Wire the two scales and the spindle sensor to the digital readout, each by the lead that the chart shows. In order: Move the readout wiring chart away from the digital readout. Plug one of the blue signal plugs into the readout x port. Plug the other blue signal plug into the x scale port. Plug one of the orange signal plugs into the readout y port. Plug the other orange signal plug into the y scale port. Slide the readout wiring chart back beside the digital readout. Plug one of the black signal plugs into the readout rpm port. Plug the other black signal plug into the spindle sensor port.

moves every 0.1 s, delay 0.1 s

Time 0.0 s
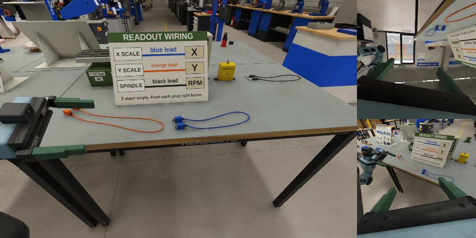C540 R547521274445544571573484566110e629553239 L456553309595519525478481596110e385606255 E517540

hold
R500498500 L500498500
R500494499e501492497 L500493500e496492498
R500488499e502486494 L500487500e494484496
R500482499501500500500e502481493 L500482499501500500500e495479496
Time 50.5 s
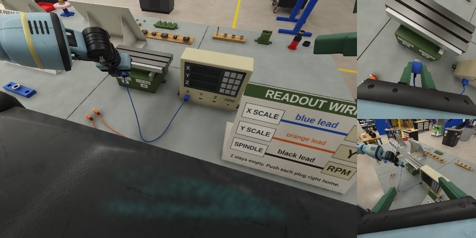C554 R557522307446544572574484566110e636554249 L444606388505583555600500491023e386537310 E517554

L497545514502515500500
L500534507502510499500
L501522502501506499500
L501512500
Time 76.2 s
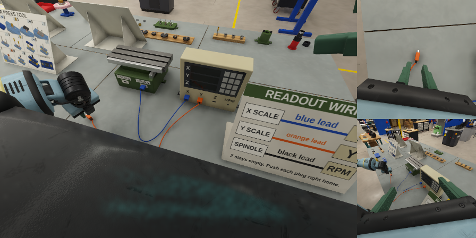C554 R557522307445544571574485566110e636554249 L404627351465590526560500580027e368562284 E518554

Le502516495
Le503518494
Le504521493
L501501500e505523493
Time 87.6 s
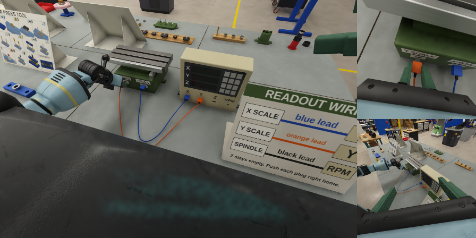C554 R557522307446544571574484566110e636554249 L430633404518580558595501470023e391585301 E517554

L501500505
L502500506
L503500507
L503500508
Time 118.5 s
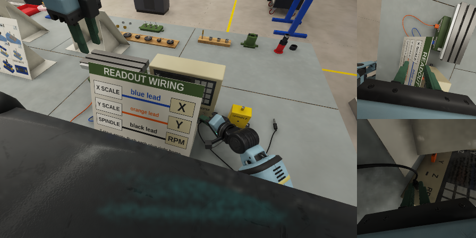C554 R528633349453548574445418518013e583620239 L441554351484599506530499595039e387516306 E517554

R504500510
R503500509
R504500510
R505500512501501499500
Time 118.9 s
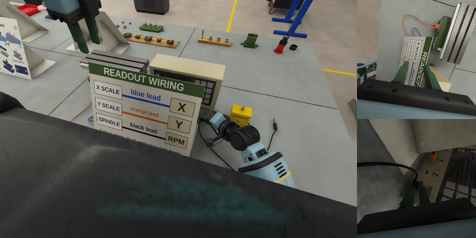C554 R529633351452548573445418518013e584619241 L441554351484599506530499595039e387516306 E517554

R505500513
R506500514
R506499514
R505499511
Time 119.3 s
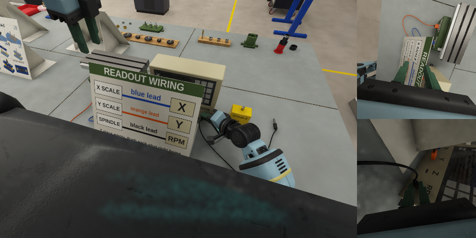C554 R530633353452548573445419517013e584618243 L441554351484599506530499595039e387516306 E517554

R505499509
R505499510502503500500
hold
hold
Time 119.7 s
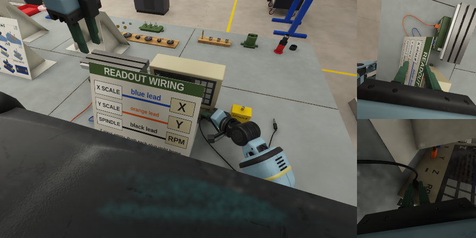C554 R530633354452548573445418518013e584618243 L441554351484599506530499595039e387516306 E517554

R503499505
R502499501501502499500
R501499499
R501499498501501500500
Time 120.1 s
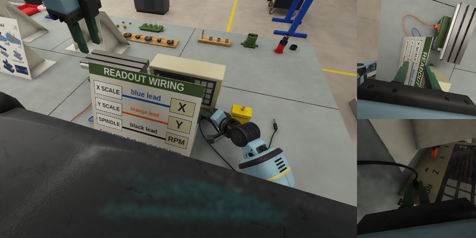C554 R530633353453549573444419518013e584619242 L441554351484599506530499595039e387516305 E517554

hold
hold
R500500499500500500500
hold
hold
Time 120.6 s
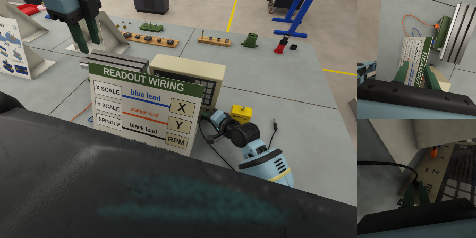C554 R530633353453548574445419517013e583619242 L441555351484599506530499595039e387516305 E517554

hold
R500500500
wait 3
R500500500500500500515
hold
hold
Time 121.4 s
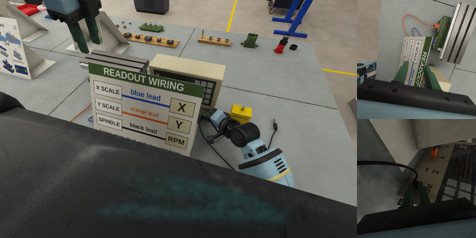C554 R530633353453548574444419517026e583619242 L441555351484599506530499595039e387516305 E517554

hold
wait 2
R508491491
R517481481500500498500
R523475478498500492500
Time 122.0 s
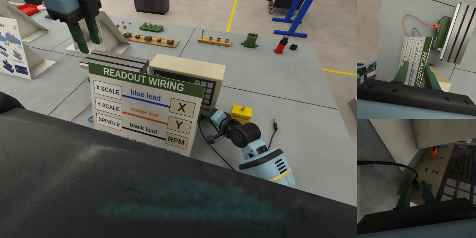C554 R533631351453548574444419518028e587619238 L441555351484599506530499595039e387516305 E518554

R526474479496499486500
R532478480495499483500
R539485479494499482500
R545491479494498482500
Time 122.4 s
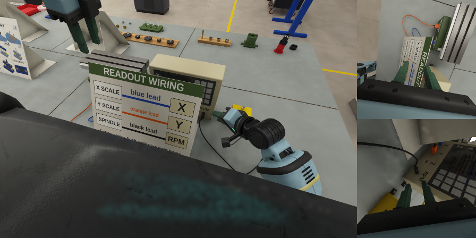C554 R545621342464561570429433521028e598614238 L441555351484599506530499595039e387516305 E517554

R549494481495498482500
R551497485495498482500
R553499488495499482500
R555501491495499482500
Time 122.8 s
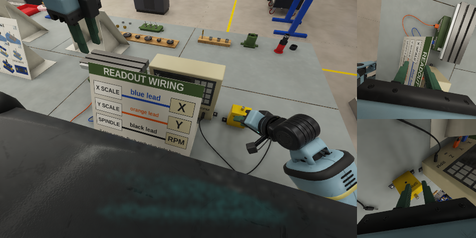C554 R566618334480574565413456523028e612606235 L441554351484599506530499595039e387516305 E517554

R556503495495498482500
R556505499496499483500e525478494
R555508502496499484500
R552511505496499485500
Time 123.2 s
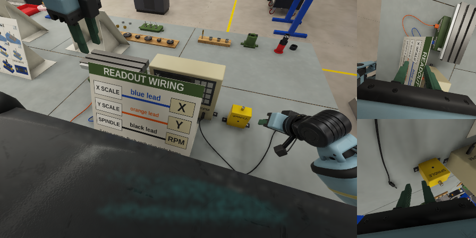C554 R591620332499580560405481524028e623597232 L441554351484599506530499595039e387516305 E517554

R547512507497499486500
R536515507498499490500
R524515506499500495500
R512511504
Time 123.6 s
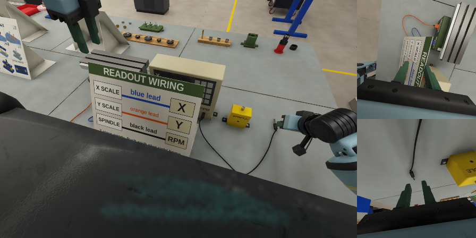C554 R609625335512582556403499523028e625594232 L441554351484599506530499595039e387516305 E517554

R504507502
hold
hold
hold
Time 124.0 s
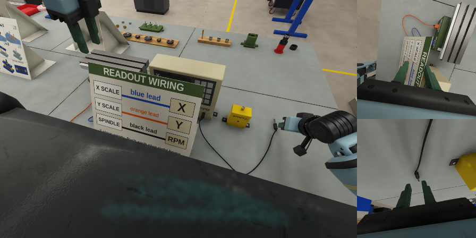C554 R611628336513582556403500523028e625595232 L441554351484599506530499595039e387516305 E517554

hold
hold
R501512509
R503523518
R503527518
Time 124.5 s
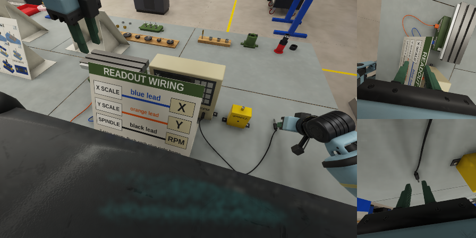C554 R612633340513582556403500523028e623596234 L441554351484599506530499595039e387516305 E517554

R503524514500501500500
R502519507
R501511503
R500505501
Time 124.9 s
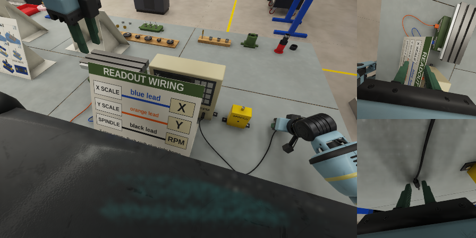C554 R613641343513582556403500524028e619599237 L441554351484599506530499595039e387516305 E517554

hold
hold
R500500500500500500472
hold
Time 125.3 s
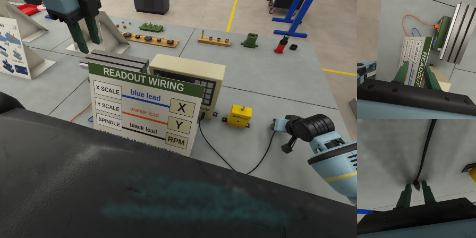C554 R612642344513582556403500524023e619599237 L441554351484599506530499595039e387516305 E517554

hold
hold
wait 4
R498485499
R495470497
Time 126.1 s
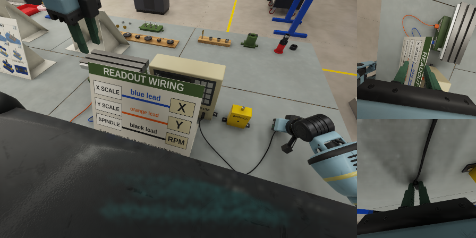C554 R612641343513582556403500524013e620598237 L441554351484599506530499595039e387516305 E518554

R486462493500501500500
R475462488500502499500
R465467485500503499500
R458476482e494502506
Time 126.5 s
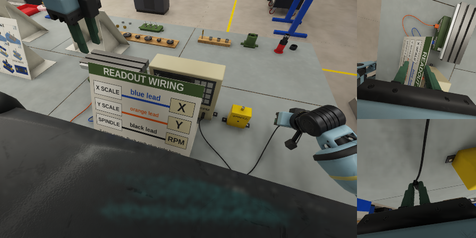C554 R604625340515581556403500526013e620597238 L441554351484599506530499595039e387516305 E517554

R454487480499502500500e490506507
R452493479499502500500
R453501479499502500500
R457504482500502500500
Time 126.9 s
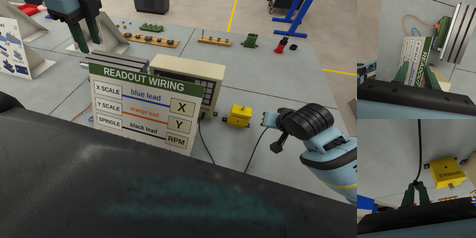C554 R584620331517582555404501529013e615601241 L441555351484599506530499595039e387516305 E517554

R465508486500502500500
R475510489
R487509494
R495506498
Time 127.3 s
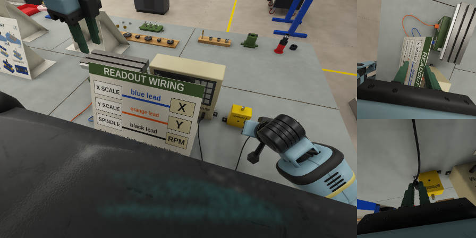C554 R571623325518582555405501531013e609606242 L441555351484599506530499595039e387516305 E517554

R499504500
hold
hold
hold
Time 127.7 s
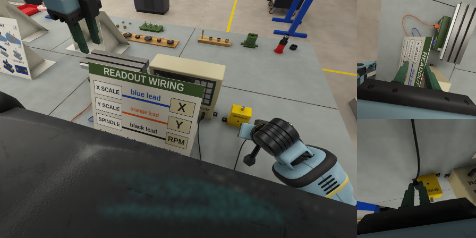C554 R570625325518582554405501531013e609606242 L441555351484599506530499595039e387516305 E517554

hold
R492508504501500500500
R484516509502500500500
R481518511
R483516510502500499500
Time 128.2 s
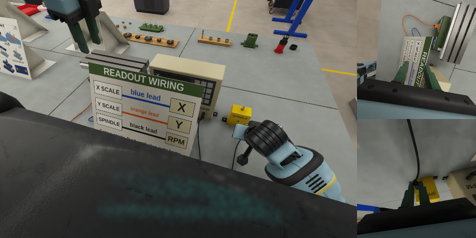C554 R565630328518581556405500531013e604609243 L441555351484599506530499595039e387516305 E517554

R488512507
R493508505
R497503504
R499501502
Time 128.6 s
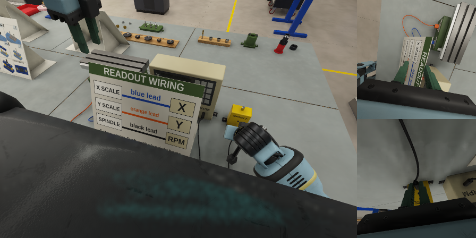C554 R561634331519580557405501531013e600610244 L441555351484599506530499595039e387516305 E517554

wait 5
R501499500
R503498499
R504497498
R504497499
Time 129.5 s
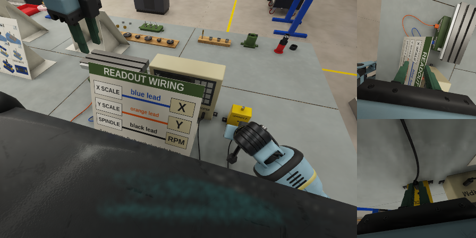C554 R562633331519580557405501531013e601610244 L441555351484599506530499595039e387516305 E517554

R503498502
R502499504
R502500505
R502500506
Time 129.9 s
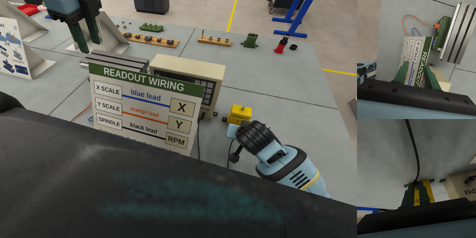C554 R564633332519580557405501531013e602609245 L441555351484599506530499595039e387516305 E517554

R501500506
R501500505
R502500505
R502500505
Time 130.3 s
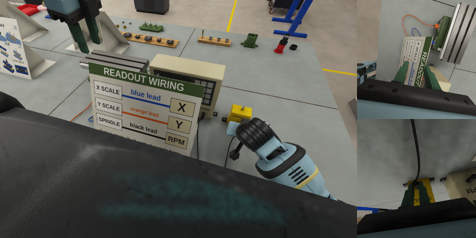C554 R564633334519580557405501531013e601609246 L441555351484599506530499595039e387516305 E517554

R502500506
R503500506
R502500505
R502500505
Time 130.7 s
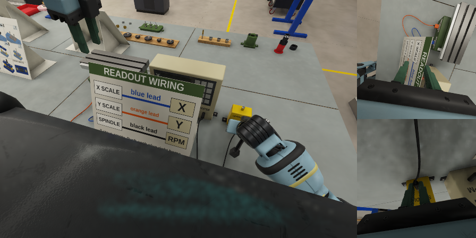C554 R565633336518580557405501530013e601609247 L441555351484599506530499595039e387516305 E517554

R503500506500500500500
R504500508
R504500509500500500500
R503500507
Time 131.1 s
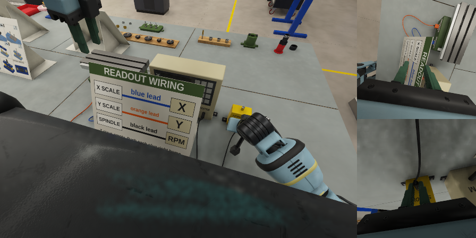C554 R565633338518581556405500530013e601608249 L441555351484599506530499595039e387516306 E517554

R504500509
R505500510
R505500512
R506500513
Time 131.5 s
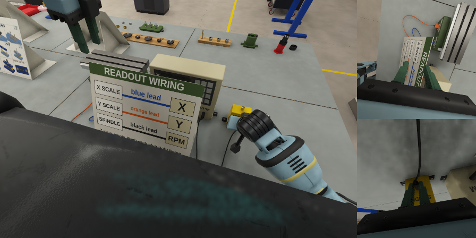C554 R566633340517582555405501530013e600608250 L441554351484599506530499595039e388516306 E517554

R506499514503501500500
R505499511
hold
R503499506
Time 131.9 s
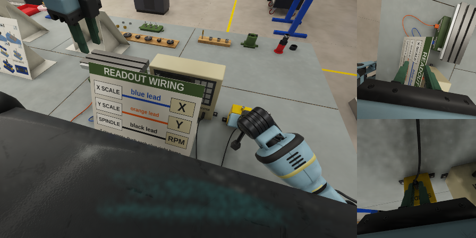C554 R566633342517582555405500530013e600607251 L441554351484599506530499595039e387516306 E517554

hold
hold
R502499502502500499500
R501499499
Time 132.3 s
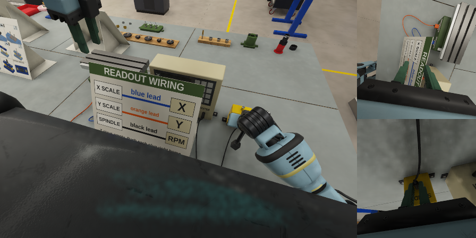C554 R566633342517581556405500530013e600607251 L441554351484599506530499595039e387516306 E517554

R500500498
R500500497
hold
hold
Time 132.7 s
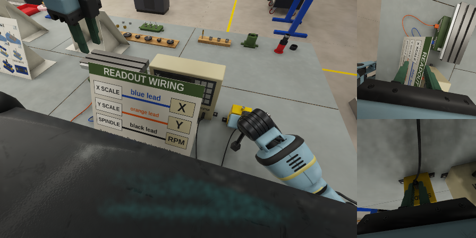C554 R566633341518580557405500530013e600608249 L441555351484599506530499595039e387516305 E517554

R500500499500500500500
hold
hold
hold
R500500500
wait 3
R500500500500500500515
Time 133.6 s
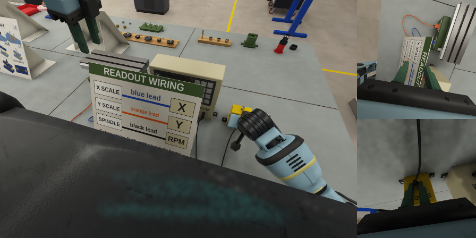C554 R566633342518580557405500530015e600608250 L441555351484599506530499595039e387516305 E517554

hold
hold
hold
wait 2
R499489494
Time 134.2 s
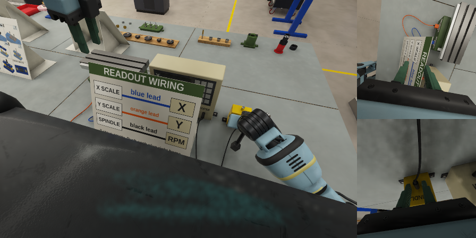C554 R566633342518580557405500530028e600608250 L441555351484599506530499595039e387516305 E517554

R498477489499501500500
R498467491
R498462496
R499459498
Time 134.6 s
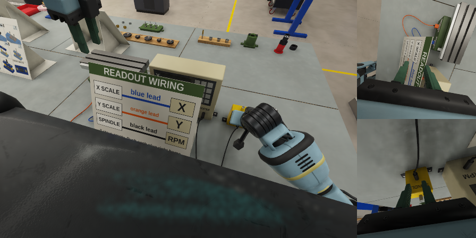C554 R565619338518581556405500531028e601605253 L441555351484599506530499595039e387516305 E517554

R500459498500500500532
R500460498e502485518
R499463497
R499469497
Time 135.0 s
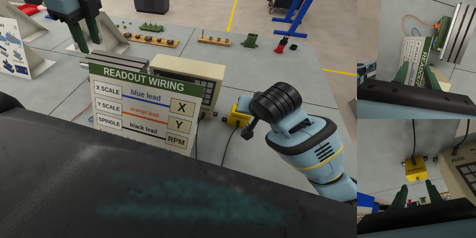C554 R565602337518581556405500531060e601599260 L441555351484599506530499595039e387516305 E517554

R499477498
R500487499
R500493500
hold
